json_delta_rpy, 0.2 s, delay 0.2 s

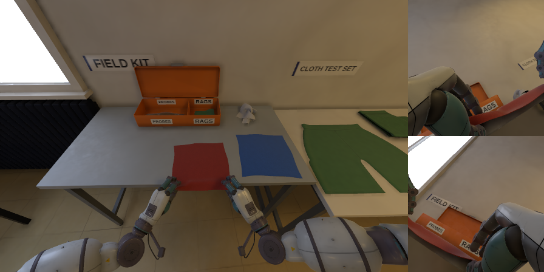R 499 -101 829, 79 38 -48, 43 22 88, 18, tips 21 39 153, 30 77 155, 6 77 155. L 497 125 827, 80 -37 -48, -44 19 -88, 18, tips 21 -39 153, 30 -77 154, 6 -77 155. Base. Head 0 45. Camera 196 0 1447, 71 0 -71, 0 -100 0

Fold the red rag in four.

{"right": {"position": {"x": 0.0, "y": 0.0, "z": 1.1}, "grip": 0.10, "thumb": {"thumb_x": -0.1, "thumb_y": 2.5, "thumb_z": -0.8}, "index": {"index_x": 0.0, "index_y": -1.5, "index_z": -0.2}, "middle": {"middle_x": 0.0, "middle_y": -0.9, "middle_z": -0.3}}, "left": {"position": {"x": 0.1, "y": 0.0, "z": 0.6}, "grip": 0.10, "thumb": {"thumb_x": 0.1, "thumb_y": -1.2, "thumb_z": 0.2}, "index": {"index_x": 0.0, "index_y": 2.5, "index_z": 0.0}, "middle": {"middle_x": 0.0, "middle_y": 1.1, "middle_z": 0.1}}}
